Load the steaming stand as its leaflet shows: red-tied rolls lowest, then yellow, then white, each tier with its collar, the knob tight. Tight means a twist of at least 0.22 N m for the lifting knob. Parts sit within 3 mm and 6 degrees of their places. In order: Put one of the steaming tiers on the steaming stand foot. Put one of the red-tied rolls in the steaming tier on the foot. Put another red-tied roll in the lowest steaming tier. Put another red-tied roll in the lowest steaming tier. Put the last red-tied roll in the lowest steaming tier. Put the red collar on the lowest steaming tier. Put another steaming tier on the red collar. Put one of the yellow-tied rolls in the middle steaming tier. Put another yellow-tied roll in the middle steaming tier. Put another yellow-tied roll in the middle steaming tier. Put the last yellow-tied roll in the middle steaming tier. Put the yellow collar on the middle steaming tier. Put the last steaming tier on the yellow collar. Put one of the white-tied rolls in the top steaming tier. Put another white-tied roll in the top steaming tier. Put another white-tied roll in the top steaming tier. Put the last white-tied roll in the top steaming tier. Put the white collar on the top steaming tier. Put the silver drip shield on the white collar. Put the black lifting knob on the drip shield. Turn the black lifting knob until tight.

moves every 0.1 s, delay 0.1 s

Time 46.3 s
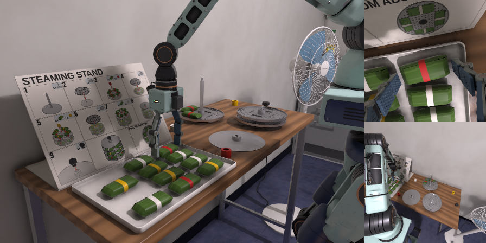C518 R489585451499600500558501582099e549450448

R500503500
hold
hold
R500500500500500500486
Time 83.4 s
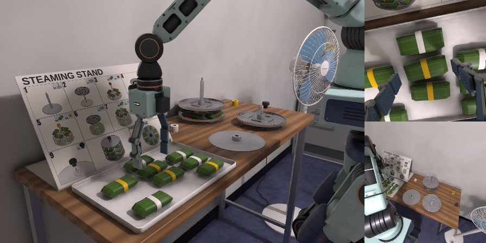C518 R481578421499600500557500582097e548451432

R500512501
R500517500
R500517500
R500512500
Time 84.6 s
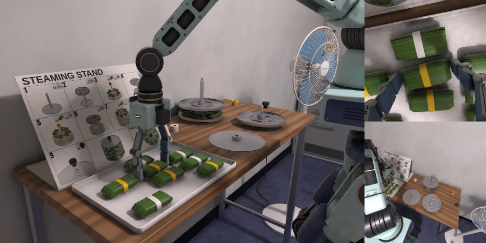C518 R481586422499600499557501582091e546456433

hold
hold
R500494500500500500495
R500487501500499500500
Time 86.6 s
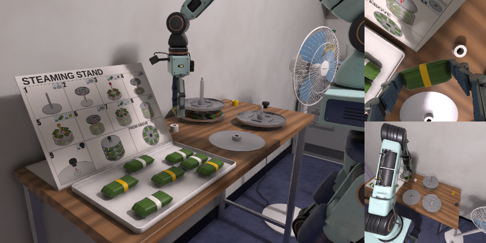C518 R499563491499600500475500597089e566437476

R514498553500484500500
R514498552500484500500
R513499552501484500500
R514500553501483500500
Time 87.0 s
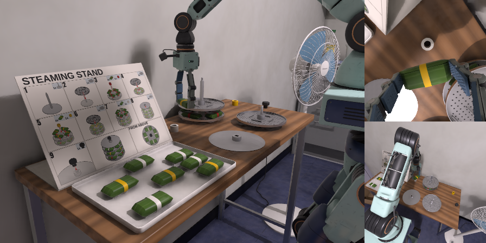C518 R505562514499600500452500588089e572441488

R513501550500482500500
R512502544500482500500
R509504536501483500500
R507505525501484500500
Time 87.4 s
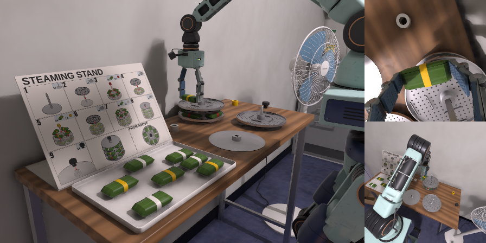C518 R510563534499600500431500572089e576446499

R504508514500489500500
R501509505500495500500
R500506501
R500501500501499500500
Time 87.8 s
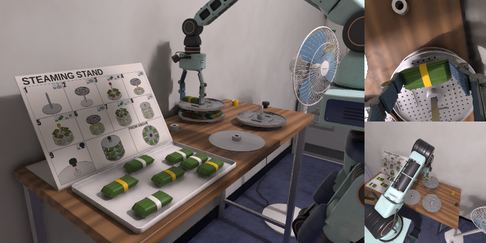C518 R511566538500600500423500564089e577449502

hold
hold
R499505499
R499510499499500501500
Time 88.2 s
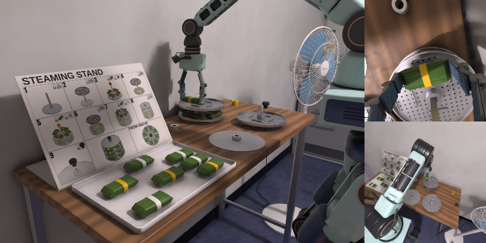C518 R511567538500600501423499564089e576449502

R500511500
R501508500
R500505500
R500503500500500500514
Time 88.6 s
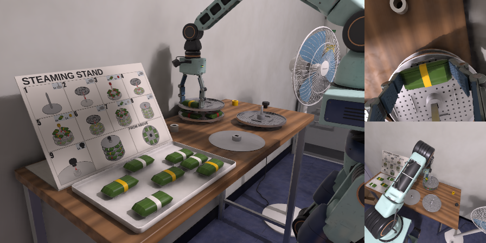C518 R511570538499600500423499564089e576451503

R500502500500500500507
hold
hold
hold
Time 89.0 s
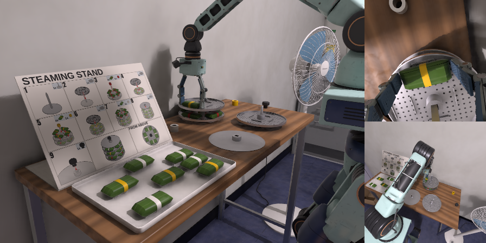C518 R511571538499600500423499564096e576452503

hold
R500493500
R500487499
R499484497500504500500
R499485492499508500500
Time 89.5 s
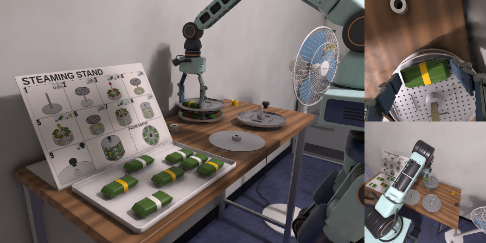C518 R511568537499600500423499564096e576450502

R497488479499512501500
R495491465499516501503
R492495455499517501500
R490497450499517501500
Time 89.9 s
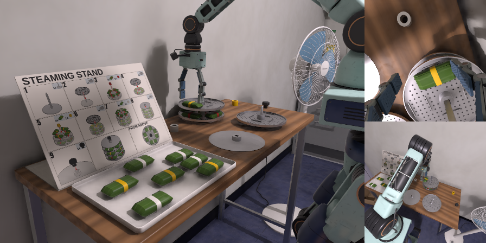C518 R509562526497600499438499578098e576442494

R489499449499516501500
R487500447499515501500
R487502448499514501500
R486502448499513502500
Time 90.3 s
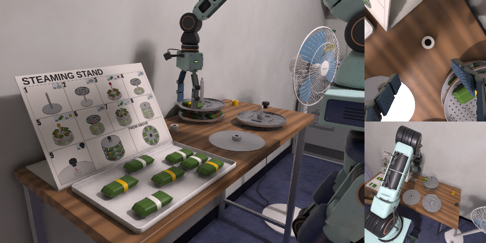C518 R504562504495600499458499591099e572436482

R486503449499513502500
R485503449499513501500
R484504448499513501500
R484505449499513502500
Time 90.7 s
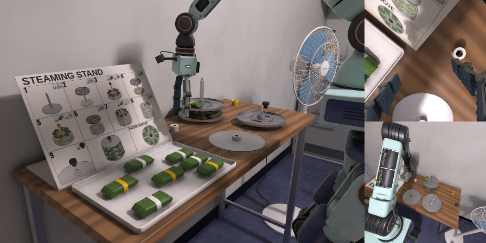C518 R498564481492600499477500597099e567434470

R483505449499513502500
R482505449500513501500
R482505450500512501500
R482506450500513502500
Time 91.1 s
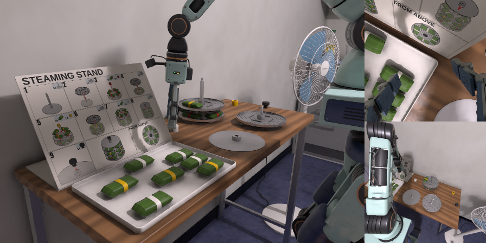C518 R491565462490600499494500600099e562435460

R480505451500513502500
R480506450500513502500
R480506451500513502500
R479507451500513502500
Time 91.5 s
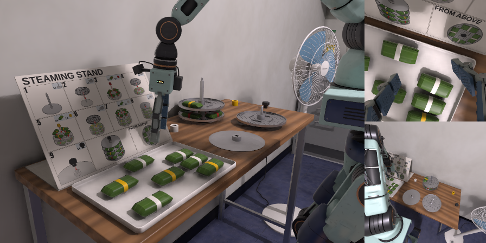C518 R482568437488599502517500599099e555441440

R477507452500514502500
R478508453501515502500
R477508453501515502500
R477509454501516502500
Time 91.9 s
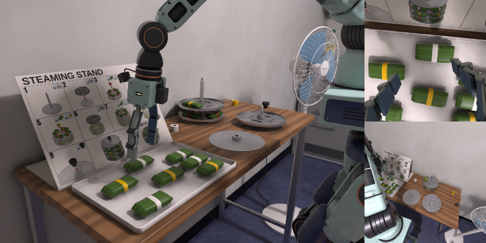C518 R473572416487599505538500593099e550451424

R479510461501517503500
R484509470501516503500
R490508482500512502500
R495508492500507502500
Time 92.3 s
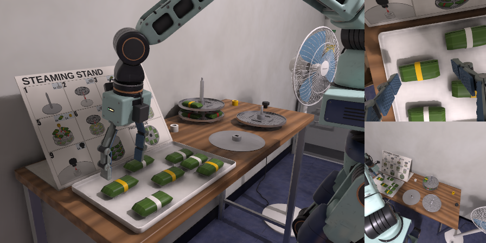C518 R465575401486599509557500582099e548461414

R498505498500503501500
hold
hold
hold
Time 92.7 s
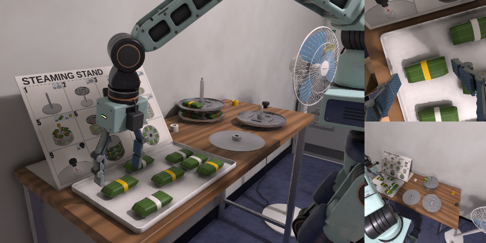C518 R464577399486598511563500578099e547464412

hold
R500506500
R500512500500499500500
R500517500
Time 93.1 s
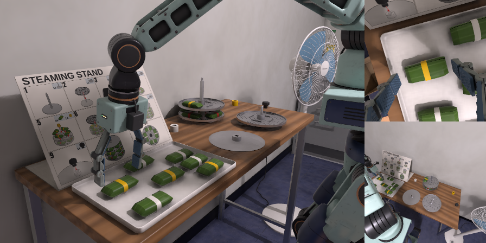C518 R464578399486598510562501578099e547465412

R500517500
R500513500
R499507500
hold
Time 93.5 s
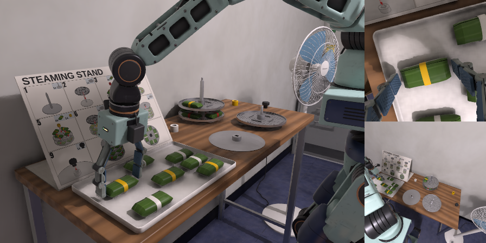C518 R464585399486598510562500579099e546469411

R500501500
R500500500500499500487
hold
hold
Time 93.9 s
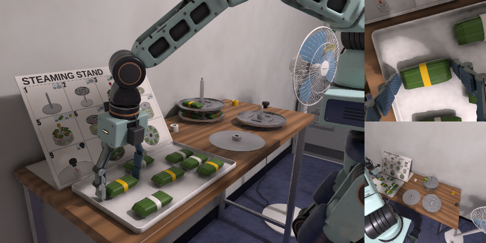C518 R464586399486598510561501579099e545469411

hold
hold
hold
hold
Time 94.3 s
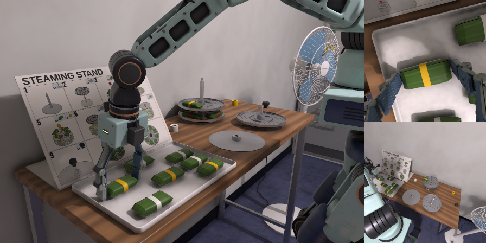C518 R464586399486598510561501579091e545469411

hold
hold
R500500500500500500495
hold
hold
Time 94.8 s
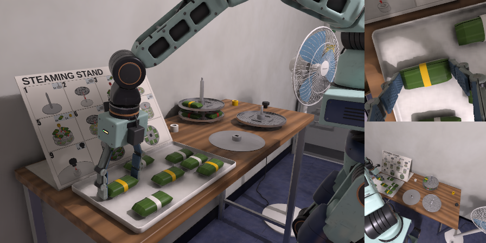C518 R464586399486598510561501579089e545469411

R500493500
R501486501
R504478505
R509474512500501500500
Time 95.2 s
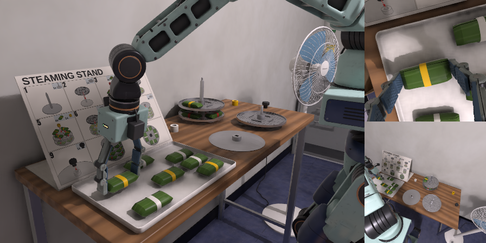C518 R465580400486598510561501579089e547465412

R515473524
R521475535
R523479542
R522481546
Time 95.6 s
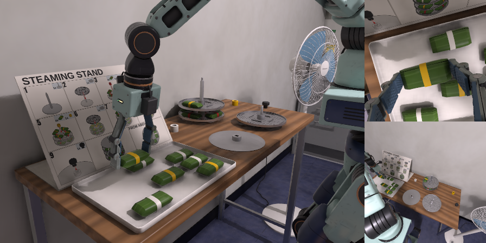C518 R472570414485598510562501579089e553449419

R519484547
R517485549
R516487550
R515487551
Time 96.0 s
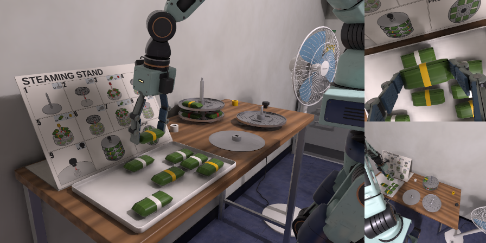C518 R480563435485598510562501579089e558438430

R514489550
R514489551500501500500
R513490551
R512491552
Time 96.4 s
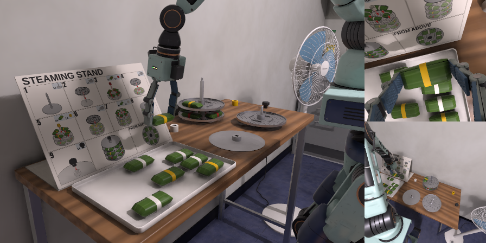C518 R486558457485598510562501578089e563432442

R511492551
R511492552
R512493551501501499500
R511493552
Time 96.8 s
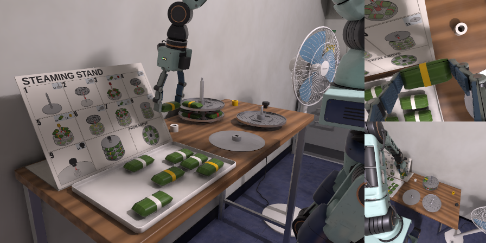C518 R491555480486598511562501578089e566430454

R510494552
R510495552
R511496552
R511496552
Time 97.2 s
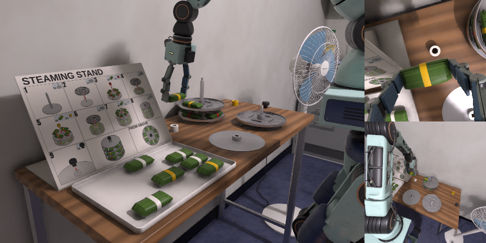C518 R495553503486598511563500578089e569431465

R511497553
R511499552
R512500552500501501500
R512501552
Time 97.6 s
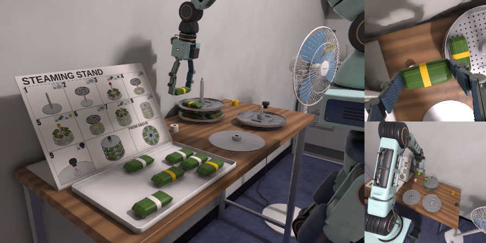C518 R500552526486598511563500578089e571434477

R512502552
R512505552
R513509551
R513514549
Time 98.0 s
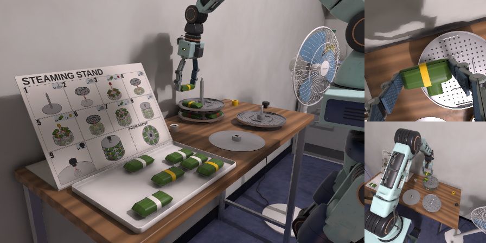C518 R505554548486598511563501577089e572441489

R510520540501501500500
R507524530
R504522516
R501517506
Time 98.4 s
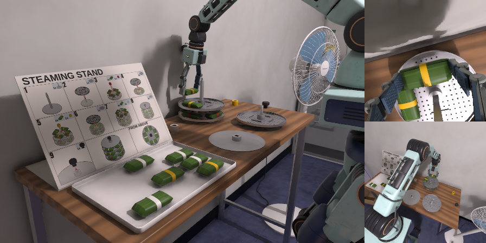C518 R509564562486598511564501577089e571451499

R500509500
hold
hold
hold
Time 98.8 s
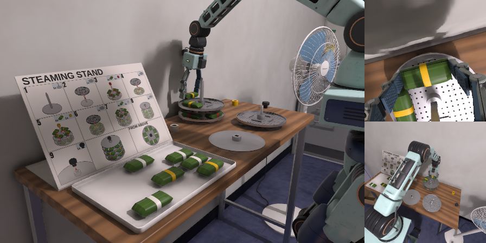C518 R509566562486598512564500577089e571452499

hold
R500505500
R500509500
R500511500
R501509500
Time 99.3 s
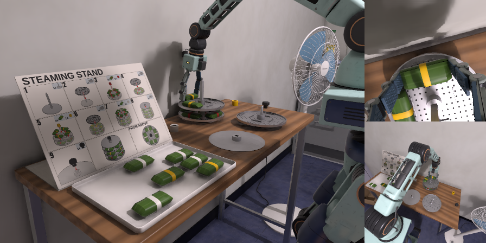C518 R509569562486598512564500577089e570454500

R500506500500499500500
R500503500500499500514
R500501500500500500506
hold
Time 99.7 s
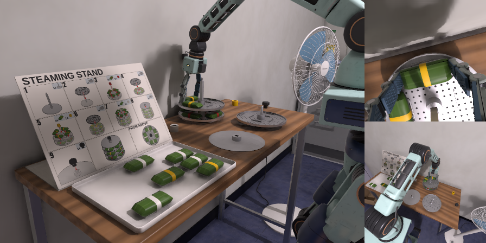C518 R509571562486598512563500577095e570454500

hold
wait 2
R500493500
R499485499
R497477495
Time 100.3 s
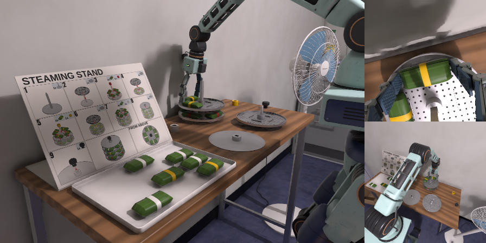C518 R509569562486598512564500577095e571453499

R494473488
R488474475
R484479462499500500503
R484487452
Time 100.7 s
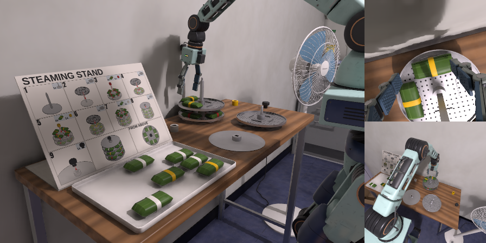C518 R505558554485598511563500577095e571445492

R487492449
R489497449
R491499448500500499500
R493501447499501498500
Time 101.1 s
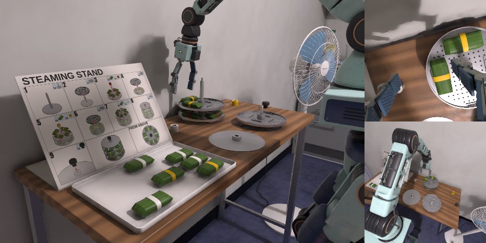C518 R500555532485598511564501577098e569437479

R494502447498501498500
R495504447498501498500
R496505447498501498500
R497506447497501498500
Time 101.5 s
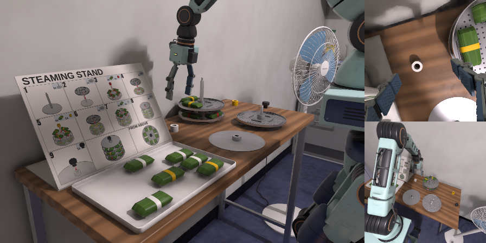C518 R497556508488599510565500576098e567433467

R498506447497501497500
R498507447497501497500
R498508446498501498500
R498509447498501498500
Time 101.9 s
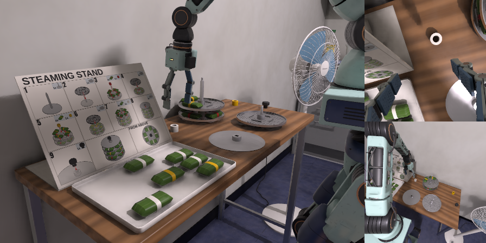C518 R496559485492599506566501575098e565432457

R498508447497502497500
R498509447497502497500
R498510448498501498500
R499511448498501498500
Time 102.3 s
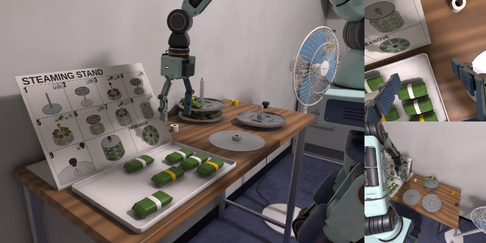C518 R496562465495600504568501573098e563433450

R498511448497501498500
R497511447497501498500
R498511448
R497512447499500499500
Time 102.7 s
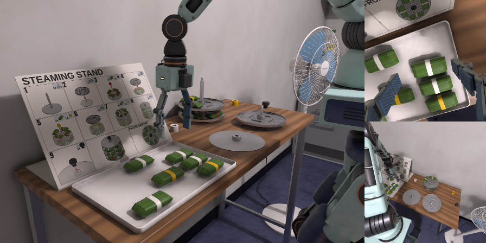C518 R495567442498600501569501572098e559436440

R496513450
R496514452
R496514457
R497513470
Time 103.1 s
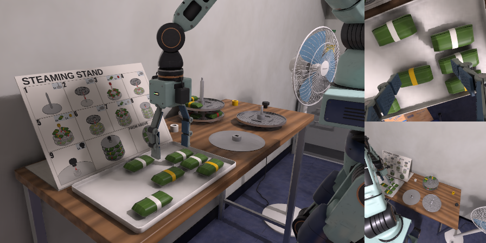C518 R494574418500600500569500572098e556443426

R498511486
R499506495
hold
hold
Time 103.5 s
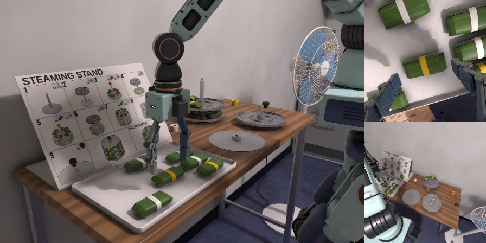C518 R493578411499600500569501572098e554445424

hold
hold
hold
R500506500500501500500
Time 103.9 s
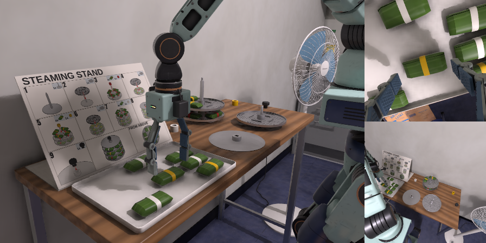C518 R493577411499600499569501572098e554445424

R500513500
R500518500
R500518500
R499512500
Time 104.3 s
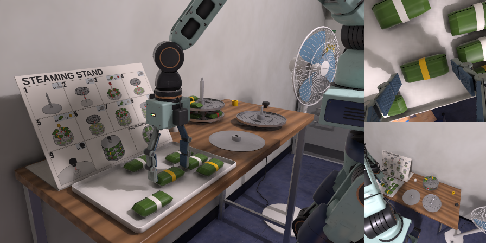C518 R493583411499600500570501572098e552448423

R499506500
R500502500
R500501500
hold
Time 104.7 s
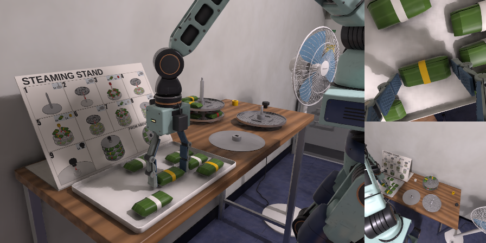C518 R493586411499600499570501572098e551450423

R500500500500500500488
hold
hold
hold
R500500500500500500495
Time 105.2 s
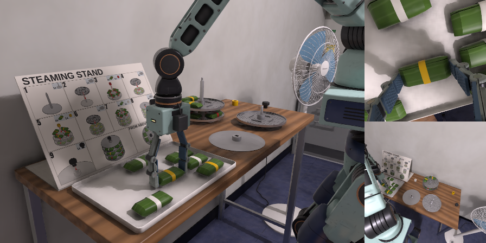C518 R493586411499600499570501572089e551450423

hold
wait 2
R500493500
R500485501
R503476508
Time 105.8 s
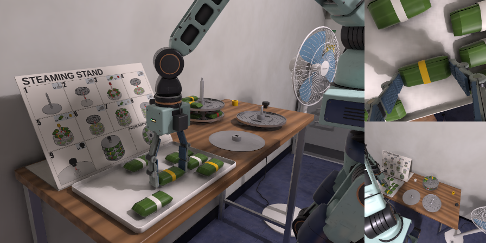C518 R493584411499600499570501572089e552448423

R506472517500499500500
R511474531
R515478543500499499500
R517483550500499499500
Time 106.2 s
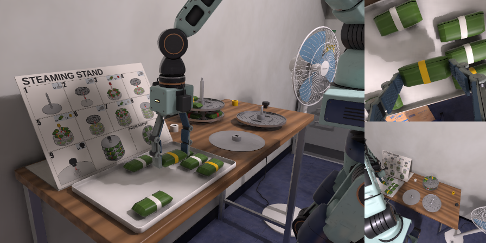C518 R496573421499600500569501572089e558438431

R517486551
R518489552
R518491552500499500500
R517492552
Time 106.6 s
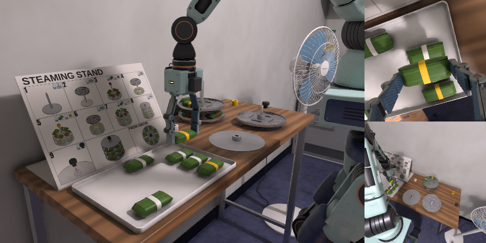C518 R504567444499600499568501573089e564431444

R517493552501499499500
R518494553
R518495552
R518495552500499500500
